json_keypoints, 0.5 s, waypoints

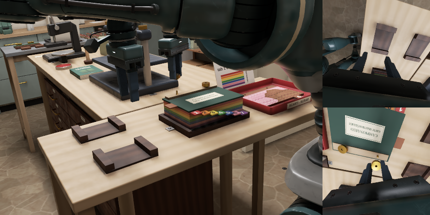R 523 -61 154, 2 -1 -100, -29 96 -1, 25. L 393 208 185, 0 0 -100, 99 -16 0, 50. Base. Camera -252 615 423, 74 -58 -35, -64 -77 -8
{"right": {"points": [521.2, -59.8, 273.7, 529.6, -82.6, 154.0, 516.7, -39.4, 153.4]}, "left": {"points": [393.4, 208.5, 305.0, 427.6, 202.6, 184.9, 358.3, 213.9, 185.1]}, "base": [0.0, 0.0, 0.000]}

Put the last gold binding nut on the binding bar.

{"right": {"points": [514.7, -56.0, 276.1, 528.1, -70.9, 156.4, 505.7, -42.7, 155.8]}, "left": {"points": [393.3, 208.5, 304.9, 427.5, 202.5, 184.8, 358.2, 213.9, 185.1]}, "base": [-0.1, 0.2, 0.000]}
